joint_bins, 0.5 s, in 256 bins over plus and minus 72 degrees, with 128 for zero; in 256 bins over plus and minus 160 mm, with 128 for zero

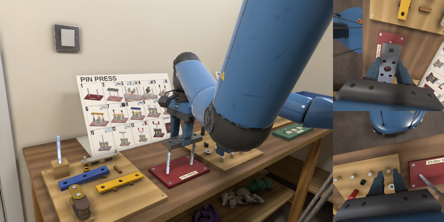R joints -10 -3 100 0 -97 10, 416 -157 860, 0 0 -100, 0 100 0, 27. L joints -28 13 93 0 -105 -62, 462 14 924, 0 0 -100, 100 0 0, 44. Torso joints 782. Base. Camera 2 450 1204, 74 -60 -30, -61 -79 7

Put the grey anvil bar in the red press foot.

128 128 128 128 128 128 74 128 127 119 128 138 128 92 128 128 128 128
